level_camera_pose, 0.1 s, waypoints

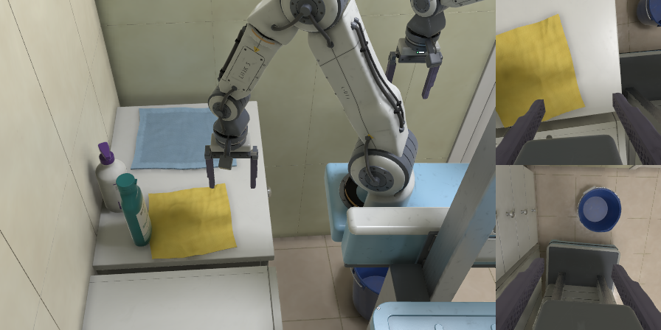R 362 792 947, 0 100 0, 100 0 -1, 80. L -37 900 769, 0 100 0, 100 0 -1, 80. Camera 1049, 0 74 67, 100 0 0
R590698487500600500600500499080 L491725442500600500600500499080

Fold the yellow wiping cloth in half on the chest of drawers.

R590711487 L491738442
